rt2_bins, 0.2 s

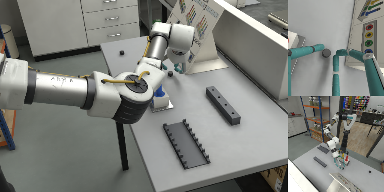R 797 3 42, 38 55 -74, 83 -56 0, 22, tips 0 -38 199, 6 3 200, -6 3 200. Base. Camera 41 -855 679, 47 68 -56, 80 -60 -6

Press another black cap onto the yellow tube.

0 127 128 118 128 128 128 224 128 128 128 128 128 128 128 128 128 128 128 128
